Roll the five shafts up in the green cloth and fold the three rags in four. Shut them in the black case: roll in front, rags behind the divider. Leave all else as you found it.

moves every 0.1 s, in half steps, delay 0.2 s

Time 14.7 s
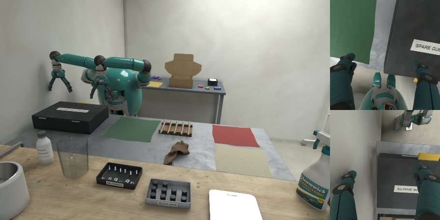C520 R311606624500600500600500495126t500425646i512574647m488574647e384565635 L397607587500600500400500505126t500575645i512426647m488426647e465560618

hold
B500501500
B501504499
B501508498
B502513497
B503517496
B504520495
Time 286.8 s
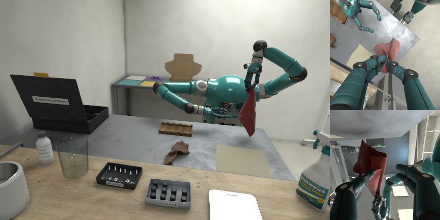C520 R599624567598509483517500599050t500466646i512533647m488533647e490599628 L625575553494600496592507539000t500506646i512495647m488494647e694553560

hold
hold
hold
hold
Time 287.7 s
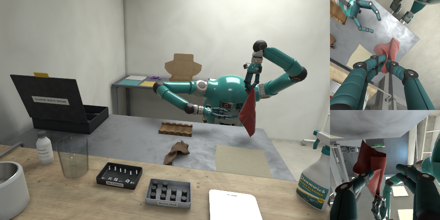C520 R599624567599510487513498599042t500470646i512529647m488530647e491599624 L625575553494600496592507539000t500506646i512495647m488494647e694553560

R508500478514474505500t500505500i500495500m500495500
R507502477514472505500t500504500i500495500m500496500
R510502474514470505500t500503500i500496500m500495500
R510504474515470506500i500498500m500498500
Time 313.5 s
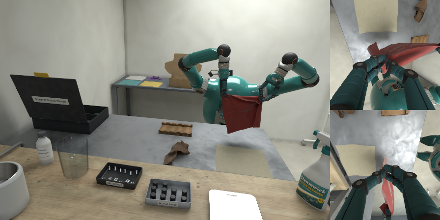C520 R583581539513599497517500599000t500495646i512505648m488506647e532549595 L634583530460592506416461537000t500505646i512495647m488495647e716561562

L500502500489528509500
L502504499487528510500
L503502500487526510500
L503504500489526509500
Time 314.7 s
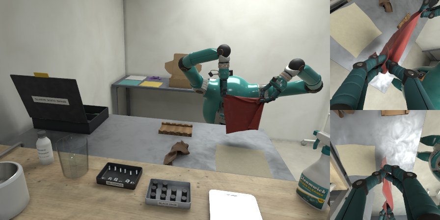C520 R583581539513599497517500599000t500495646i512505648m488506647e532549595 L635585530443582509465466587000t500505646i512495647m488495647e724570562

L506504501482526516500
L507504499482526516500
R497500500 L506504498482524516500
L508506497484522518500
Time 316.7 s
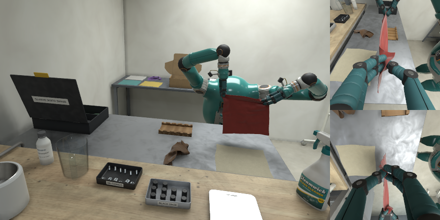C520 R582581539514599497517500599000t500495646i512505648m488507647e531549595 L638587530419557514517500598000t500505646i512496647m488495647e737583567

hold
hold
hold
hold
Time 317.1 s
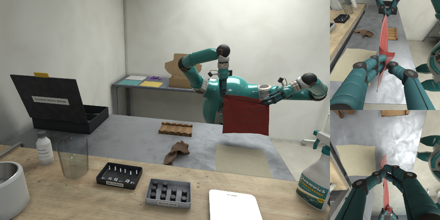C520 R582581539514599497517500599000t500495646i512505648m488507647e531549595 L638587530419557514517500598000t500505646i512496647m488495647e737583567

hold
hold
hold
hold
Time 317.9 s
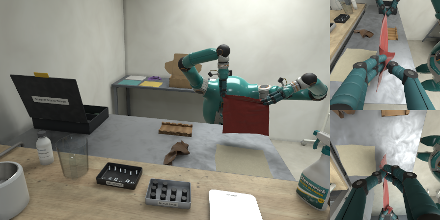C520 R582581539514599497517500599000t500495646i512505648m488507647e531549595 L638587530419557514517500598000t500505646i512496647m488495647e737583567

hold
hold
hold
hold
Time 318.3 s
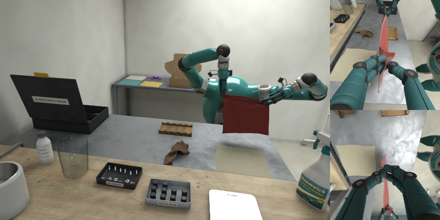C520 R582581539514599497517500599000t500495646i512505648m488507647e531549595 L638587530419557514517500598000t500505646i512496647m488495647e737583567

hold
hold
hold
hold
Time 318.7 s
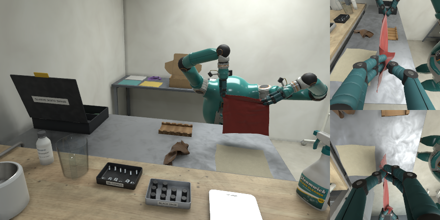C520 R582581539514599497517500599000t500495646i512505648m488507647e531549595 L638587530419557514517500598000t500505646i512496647m488495647e737583567

R497510502 L501512502
R499522506 L501524504
R501530507 L502530506
R502530506e487502505 L503532508
R502528509 L503530508
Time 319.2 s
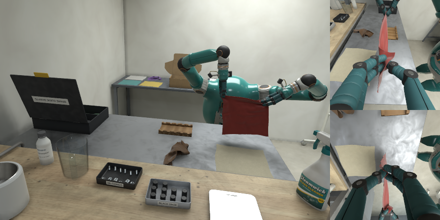C520 R582584540513599497517500599000t500495646i512505648m488507647e530551596 L638590531419557514517500598000t500505646i512496647m488495647e739585568

R503524513 L504526512
R502522519 L504522518
R503518523 L506518523
R502516529 L507516528
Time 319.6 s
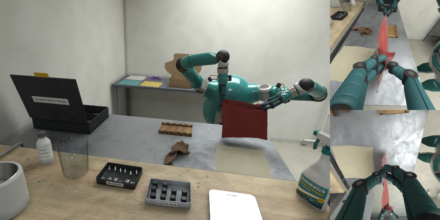C520 R583590542513599497517500599000t500495646i512505648m488507647e527551597 L638596533419557514517500599000t500505646i512496647m488495647e741586570

R505514532 L506516531
R503516533 L506516531
R505518532 L507518532
R505520532 L508520529
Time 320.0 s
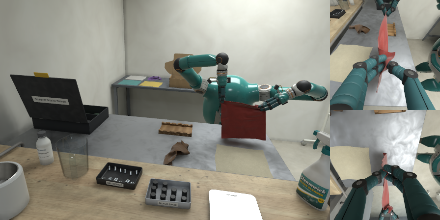C520 R584593548513599497517500599000t500495646i512505648m488507647e523552600 L639599539419557514517500599000t500505646i512496647m488495647e745585574

R505524532 L508524529
R503526533 L506528531
R502528532 L507528532
R505530532 L507530532
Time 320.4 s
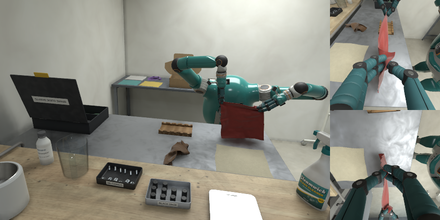C520 R585598554513599497517501599000t500495646i512505648m488507647e520553602 L641604546419557514517500599000t500505646i512496647m488495647e749585579

R505530532 L507530532
R505530532 L506530531
R503530530e488500514 L506530531
R503528530 L508530529
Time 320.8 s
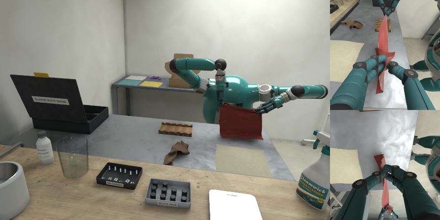C520 R587604561513599497517501599000t500495646i512505648m488507647e517554604 L642610552419557514517500599000t500505646i512496647m488495647e752584585

R503528530 L507528528
R503530530 L507530528
R503532530 L507532528
R503532530 L508532529
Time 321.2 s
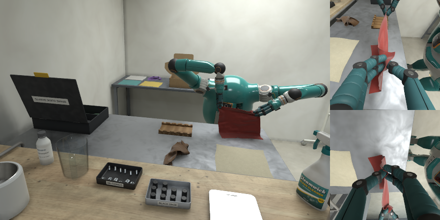C520 R588610567513599497517500599000t500495646i512505648m488507647e515555606 L643616559419557514517500599000t500505646i512496647m488495647e755583589

R502530529 L507530528
R502528529 L505528526
R503526526 L506526523
R502524522 L506522521
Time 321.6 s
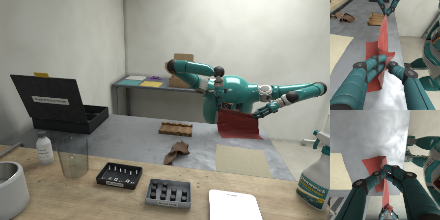C520 R589616573514599497517500599000t500495646i512505648m488507647e513556607 L644623565419557514517500599000t500505646i512496647m488495647e756582594

R502520519 L505520516
L503512510
R498504504 L502504503
hold
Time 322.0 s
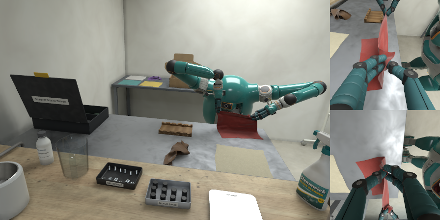C520 R589621577514599497517500599000t500495646i512505648m488507647e513557607 L645627569419557514517500599000t500505646i512496647m488495647e757581596

hold
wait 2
R503500498503500500500 L505510509508500497500
R508500494504498499500 L506518518515502493500
R510502490504496499500 L509524521521502491500
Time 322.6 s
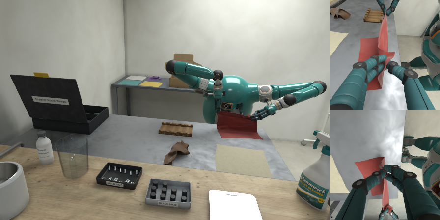C520 R589621577514599498517500599000t500495646i512505648m488507647e513557607 L645627569419557514517500599000t500505646i512496647m488495647e757581596

R510500490504496499500 L508524519523500490500
R509500488504496499500 L507520515520498490500
R507500487506496498500 L506516511518500491500
R505502483507496499500 L504512502515498493500
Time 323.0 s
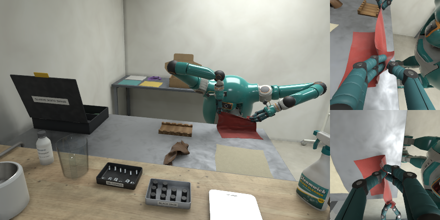C520 R592621575514599501515497599000t500495646i512505648m488507647e515557604 L646632574423559523517485597000t500505646i512495647m488495647e757583593

R504506479507496499500 L503510495512498493500
R504508476507498499500 L504508492509498493500
R502510473509498498500e512504483 L503506488508498494500
R501512472509496498500 L502506486509498495500
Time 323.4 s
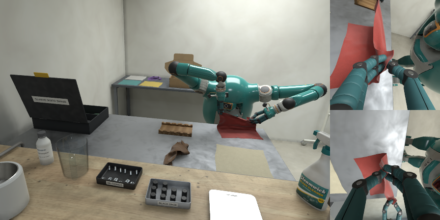C520 R593622572515599506512493599000t500495646i512504648m488507648e517558601 L647634574425560528516475596000t500505646i512495647m488495647e756585591

R501512469509496498500 L502504486509498495500
R501516466509496498500 L502504483506496495500
R500516467509496498500 L501504482506496495500
R499516470507498499500 L501504482508498497500
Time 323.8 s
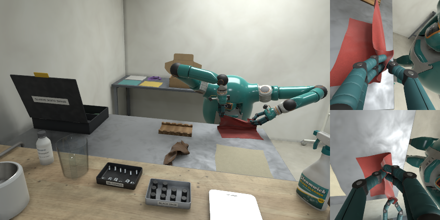C520 R593624565516598513509485598000t500495646i512504647m488507648e520561595 L647636571427561531513468594000t500505646i512495647m488495647e755588588

R501518472508498501500 L501504482508498497500
R502518473508498501500 L502506483506498498500e494500489
R503518475508498501500 L502508483505498496500
R502518476508498501500 L502508483505498496500
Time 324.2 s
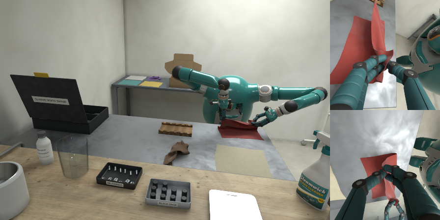C520 R593628559516597520507479597000t500495646i512504647m488507647e524564590 L647637567428562532510463592000t500505646i512495647m488495647e753589584

R500522477510496500500 L502510483508498497500
R502524476511496501500 L502512483508498497500
R500526477511498504500 L502514480508498497500
R501526479510498503500 L502514480506498498500
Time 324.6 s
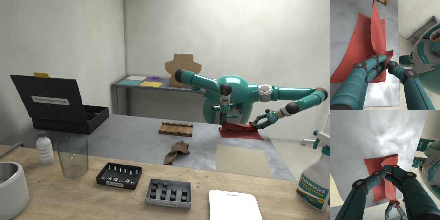C520 R594632554515595527505472596000t500495646i512504647m488507647e528568584 L647639563429562534508459591000t500505646i512495647m488495647e752591582

R501528479510498503500 L502512480506496498500
R501528479509498505500 L502512480505496496500
R501528482509496505500 L504514482505498496500
R502526483510496503500 L502512483506498498500
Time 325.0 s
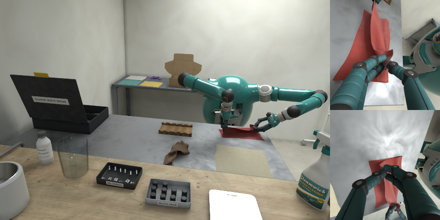C520 R594638550512593535504464593000t500495646i512504647m488507647e534573579 L648641559430561536505454589000t500505646i512495647m488495647e750594579

R500522484508498501500 L502510486506498498500
R499520486507498502500 L502510486
R500516487505500503500 L501508489503500498500
R502510493504500502500 L501504494
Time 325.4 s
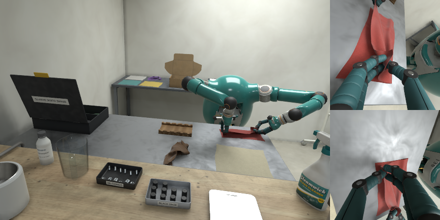C520 R594643546510591541503459591000t500495646i512504647m488507647e538577576 L648644556430561537503451587000t500505646i512495647m488495647e749595577

hold
L502500499
hold
R499500498
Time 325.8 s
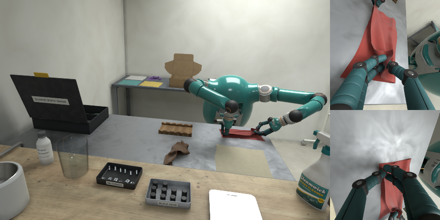C520 R594645545509589544503456590000t500495646i512504647m488507647e540579574 L648645555431561538503450586000t500505646i512495647m488495647e748596576

R498502494500502500500 L499500493500502500500
R495502491500506500500 L500500487500506500500
R496502488500508500500 L501500482500508500500
R495502487498510501500 L500500480500508500500
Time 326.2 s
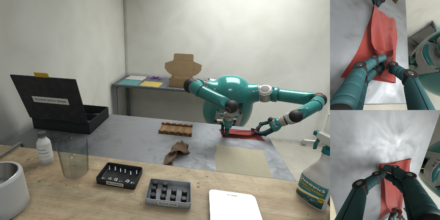C520 R594645544509589544504456590000t500495646i512504647m488507647e540579574 L648645554431561539504450586000t500505646i512495647m488495647e748597575

R496504488498508501500 L501500482500508500500
R497502490500506500500 L502500486500508500500
R498502494 L501500492
R499500498500502500500
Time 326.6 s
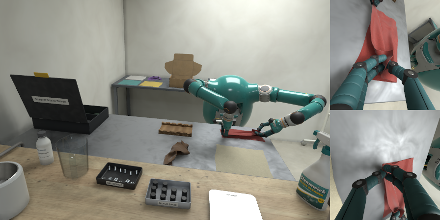C520 R593646542512590542509456590000t500495646i512504647m488507647e540580574 L648645550433561543509450586000t500505646i512495647m488495647e745600571

R497500500
hold
hold
Rt500509496i500493497m500493497 L503500500497502500500
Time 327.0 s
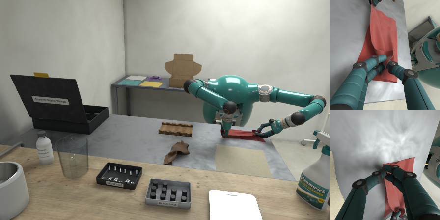C520 R593646541512590542511456589000t500495646i512504647m488507647e540580574 L648645549434561544510450586000t500505646i512495647m488495647e744600571

R497498500498500501500t500502497i500500498m500499498 L503500498494502499500t500499498i500500499m500500499
R498496497496500501500t500488499i500513499m500511499 L503498498492504499500t500512500i500487500m500488500
Rt500479499i500519499m500518499 L503498498489504499500t500521499i500480499m500480499
R499496498497500500500t500479500i500520500m500519500 L502498496489504499500t500521500i500480500m500481500
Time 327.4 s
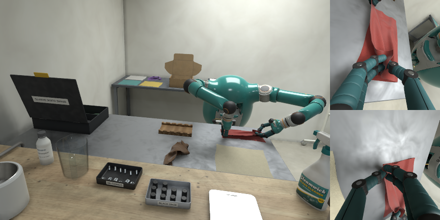C520 R593645541512590541511458590000t500492645i512507646m488509647e540580574 L648645549435563542512453588000t500508646i512493647m488492647e744599571

R499496498496502501500t500487500m500512500 L502498496489504499500t500513500m500487500
R499496496496502501500t500495500 L501498494489504499500t500505500i500494500m500494500
R498496494496500501500i500502500 L501498494487504500500
R498496494496500501500 L502498493486504498500
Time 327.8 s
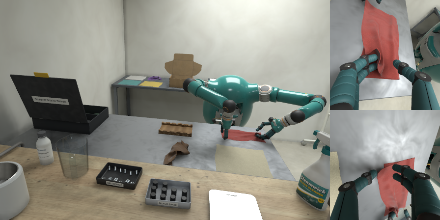C520 R593645540512591539512460591037t500472645i512526646m488526646e539579575 L649645548437567539514461591037t500528646i512474647m488474647e745598571

R498496497496500501500 L502498493484504500500
R498494497496500501500 L502500493482504499500
R498494494494500502500 L501502492478502497500
R498494491494500502500 L500502490472502497500
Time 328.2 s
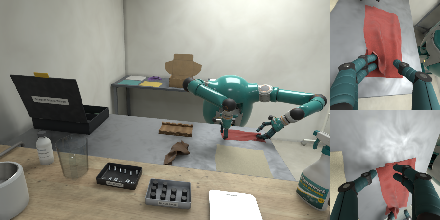C520 R592644539511593536512463592037t500472645i512526647m488527646e539577575 L649645546438572533517471594037t500528646i512473647m488473647e745597572

R497494490494500502500 L501502489468502497500e511478514
R496492488494500502500 L500502487466500499500
R497490490492500503500 L500502484468500497500
R498490491491500502500e501484504 L499502483473500495500
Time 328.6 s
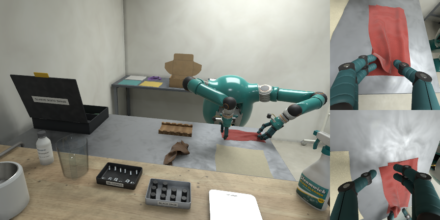C520 R591642537510594531513468594037t500472645i512526647m488527646e539576575 L649645543440578516517494598037t500528646i512473647m488473647e747593575

R497490492491500502500e501482504 L500502480478500494500
R497490492492500503500 L498502478484498492500
R497488492492500503500 L499500476488498491500
R498488494491500505500 L498500471491500495500
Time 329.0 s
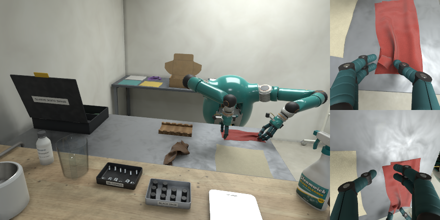C520 R591640535508596526513474596037t500472645i512526647m488527646e539573577 L649646539443582502517509598037t500528646i512473647m488473647e747592575

R498486494491500505500 L498500468491500495500
R499484496491498505500 L497498467492498493500
R498484497491498505500 L497498470493498495500
R498482497491500505500 L499500473
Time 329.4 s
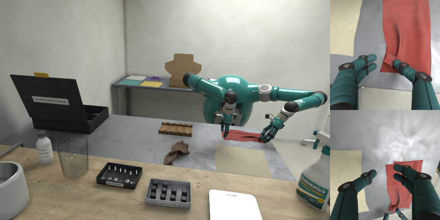C520 R590637533505598519513480597037t500472645i512526647m488527646e539570578 L649646532447585496517515597037t500528646i512473647m488473647e745593572

R499480498491500502500 L500498477498500497500
R498476501491496502500 L502488480499494496500
R497474505491494502500 L502476486505488493500
R498470507488492501500 L503458488511482491500
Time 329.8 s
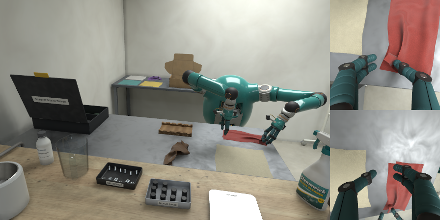C520 R590633533502599513512487598037t500472645i512526647m488527646e538567580 L649645527449586494516516597037t500528646i512473647m488473647e743593570

R499468508488490501500 L504444489514476489500
R497466510490490500500 L504436489517470486500
R497466510491488502500 L504434492519470485500e470466481
R499472508491488502500 L502440493517474486500
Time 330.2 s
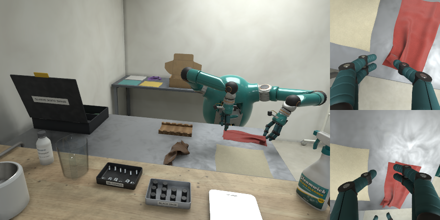C520 R589626535501600505506495600037t500472645i512526647m488527646e535562583 L650634524457590495500506600037t500528646i512473647m488473647e739589566

R498478507493492501500 L502454493513480490500
R498488504497496500500 L502474496508488494500
hold
hold
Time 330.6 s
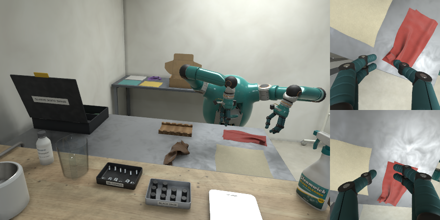C520 R589621536500600500500500600037t500472645i512526647m488527646e533560586 L651624523465594498485497599037t500528646i512473647m488473647e734584563

hold
hold
R504500502500496500500t500496500i500504500m500504500 L503498500503492500500
R508498501500492500500t500487500i500513500m500513500 L508494501506482498500
R510498503500490500500t500480500i500521500m500520500 L513492500508476497500
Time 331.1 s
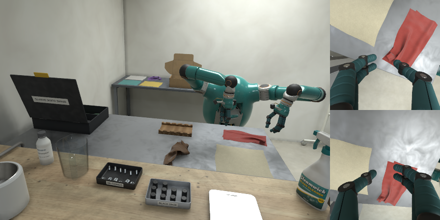C520 R589621536500600500499500600038t500472646i512527647m488527646e534560586 L651624523465594498484496599037t500528646i512473647m488473647e734584563

R511498504500490500500t500483500m500517500 L513490500509472498500
R511500504500488500500 L513490500510470497500
R512498503500488500500 L514488499510470497500
R511498504500488500500 L514488499510468497500
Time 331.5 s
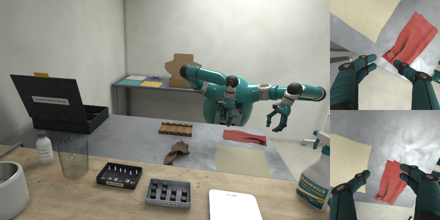C520 R591621537500600500492500600075t500453646i512546647m488545647e535560585 L653622523467594497466491593037t500528646i512473647m488473647e734583564

R512498503500486500500 L516488500512466496500
R514498505500486500500 L516488500512466496500
R514498505500486500500 L516488500512466496500
R514498505500486500500 L516488500510464497500
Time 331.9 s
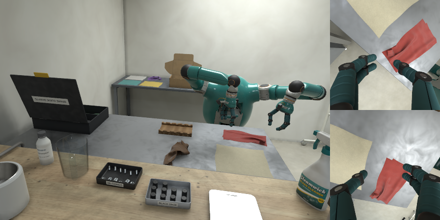C520 R594621537500600500482500598080t500451646i512548647m488547647e536560584 L657620523471596498444485581037t500528646i512473647m488473647e734581565

R514500505500486500500 L516488500510464497500e505486509
R514500505500486500500e509498498 L516488500510466497500
R514498505500486500500e510494500 L516490500510468497500
R515496503500486500500 L514490502510470497500
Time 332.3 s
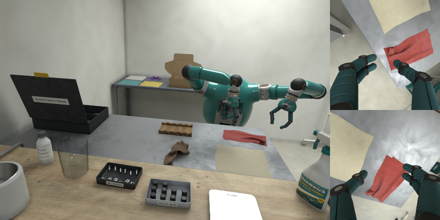C520 R597621538500600500472500596080t500451646i512548647m488547647e538560583 L660617523474596498424481562037t500528646i512473647m488473647e735579566

R514500505500486500500 L513492500509470498500
R514502505500486500500 L511492501509468498500
R515502503500486500500 L512492503509470498500
R517502505500486500500 L512492503509470498500
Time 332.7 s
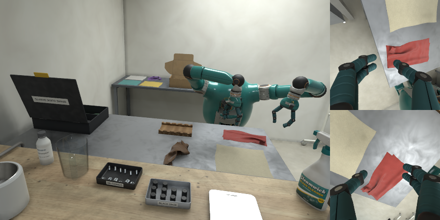C520 R600620539500600500462500592080t500451646i512548647m488547647e540559583 L663615523476597499412478541037t500528646i512473647m488473647e736578567

R517502505500486500500 L514492502509468498500
R518502504500484500500 L512492503510468497500
R518502504500484500500 L514492505509468495500
R517504505500484500500 L512494506509468495500
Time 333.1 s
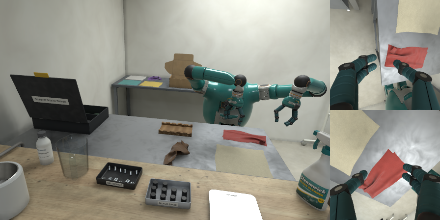C520 R603620540500600500452500588080t500451646i512548647m488547647e542560581 L666613524477597500404478518037t500528646i512473647m488473647e736577568

R517504505500484500500 L512494506509468495500
R519506505500484500500 L511494504509468495500
R519506505500484500500 L512494503506468495500e502490506
R518506504502484499500 L511494504506468495500e502490506
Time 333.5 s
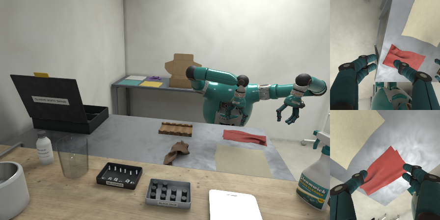C520 R607621541499600500441500581080t500451646i512548647m488547647e544561580 L669612525480598502402481493037t500528646i512473647m488473647e736576569

R518506504500486497500 L509494505506468495500e500492503
R517508505500486500500 L508496504506468495500e498494501
R517506505500484500500 L508496504506470495500e498494501
R517506505500484500500 L507498505506470495500e500494503
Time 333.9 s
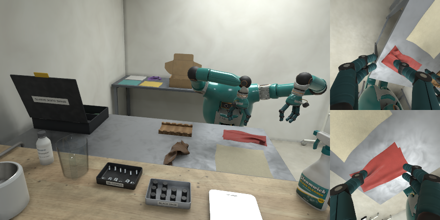C520 R611623542500600500433500574080t500451646i512548647m488547647e547562579 L671611526484599502406485469037t500528646i512473647m488473647e737574570

R517506505500486500500 L504498505505470496500
R515508506500486500500 L502498503502470496500
R514508505499486498500 L502500503502468496500
R515512506500486500500 L504502505503466495500
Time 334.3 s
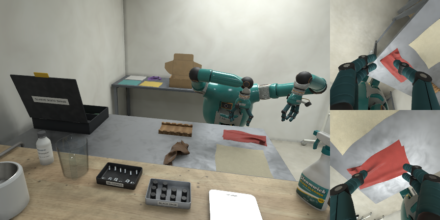C520 R615624543500600500425500566080t500451646i512548647m488547647e549563577 L672610527486599503415490448037t500528646i512473647m488473647e737573570

R515514506500486500500 L504500505505464496500
R514514505500484500500 L502500503503464498500
R514514505500484500500 L502500503503464498500
R515516506500486500500 L502500503503462498500
